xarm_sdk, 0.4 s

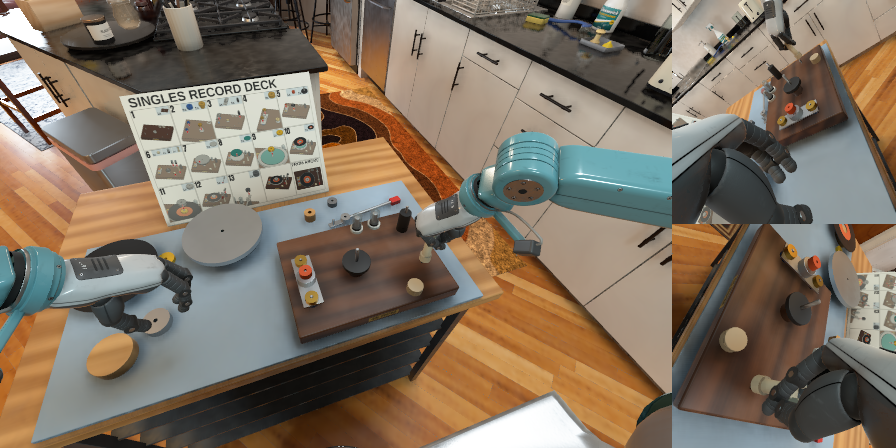R 411 -319 121, 14 -40 -90, 48 83 -30, 0, tips 16 54 118, 25 47 124, 6 52 124. L 387 151 173, 1 0 -100, -42 91 0, 34, tips 15 -22 124, 24 -71 125, 6 -71 125. Base. Head -18 49. Camera 143 -24 560, 63 -20 -75, -30 -95 0
right.set_servo_cartesian([411.5, -319.2, 120.5, -161.8, 17.8, 155.7])
right.set_gripper_position(0)
right.move_thumb(16.3, 54.0, 117.8)
right.move_index(24.5, 47.1, 123.8)
right.move_middle(6.0, 52.2, 123.9)
left.set_servo_cartesian([387.1, 151.1, 172.6, -180.0, 0.5, -155.0])
left.set_gripper_position(300)
left.move_thumb(15.2, -22.5, 123.9)
left.move_index(24.3, -71.5, 125.1)
left.move_middle(6.2, -71.3, 125.1)
base.move(0.0, 0.0, 0.0)
head.move(-17.8, 48.6)

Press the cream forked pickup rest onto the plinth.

right.set_servo_cartesian([411.1, -319.4, 117.4, -162.0, 22.8, 152.0])
right.set_gripper_position(1)
right.move_thumb(17.0, 52.9, 118.9)
right.move_index(21.5, 42.1, 121.8)
right.move_middle(5.0, 43.2, 120.9)
left.set_servo_cartesian([387.1, 151.2, 172.5, -180.0, 0.5, -155.0])
left.set_gripper_position(301)
left.move_thumb(15.4, -22.3, 123.9)
base.move(0.0, 0.1, 0.0)
